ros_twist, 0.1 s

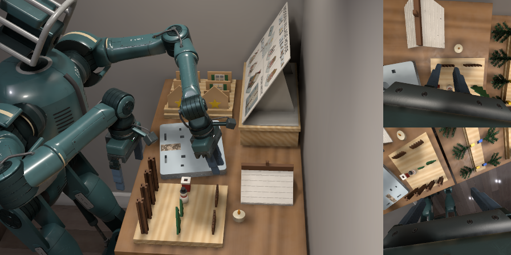R 376 -178 295, 0 0 -100, 0 -100 0, 110. L 544 44 157, 30 0 -95, -3 -100 -1, 30. Base. Camera 902 -1099 1202, -28 75 -60, 95 31 -6

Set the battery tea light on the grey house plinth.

right_twist: {linear: {x: 0.000, y: 0.000, z: 0.000}, angular: {x: 0.00, y: 0.00, z: 0.00}}
right_gripper: {position: 0.110}
left_twist: {linear: {x: 0.113, y: -0.075, z: -0.131}, angular: {x: 0.02, y: -0.25, z: -0.03}}
left_gripper: {position: 0.030}
cmd_vel: {linear: {x: 0.000, y: 0.000}, angular: {z: 0.00}}
